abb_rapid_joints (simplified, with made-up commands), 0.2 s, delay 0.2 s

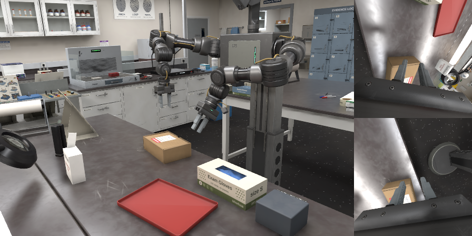R joints 106 38 -118 112 -68 5 81, 488 -279 206, 0 0 -100, -99 15 0, 40. L joints 79 23 -92 105 -68 -43 66, 587 91 171, 56 -16 -82, 82 -8 57, 30. Torso joints 939. Base. Camera 1432 990 582, -60 -75 -28, -77 64 -4
T_ROB_R: MoveAbsJ [105.7,37.7,-118.4,111.8,-68.2,4.9,80.6], v10, fine, tool0;
T_ROB_R: g_MoveTo 40.0;
T_ROB_L: MoveAbsJ [78.9,22.7,-92.2,105.3,-67.9,-43.2,66.4], v10, fine, tool0;
T_ROB_L: g_MoveTo 30.1;
Set_torso [939.2];
Set_base [0.0,0.0,0.0];

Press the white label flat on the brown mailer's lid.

T_ROB_R: MoveAbsJ [110.7,39.1,-115.7,117.3,-72.0,9.1,84.7], v150, fine, tool0;
T_ROB_L: MoveAbsJ [78.9,22.6,-92.2,105.0,-67.6,-43.0,66.0], v10, fine, tool0;
Set_base [0.1,0.0,0.0];
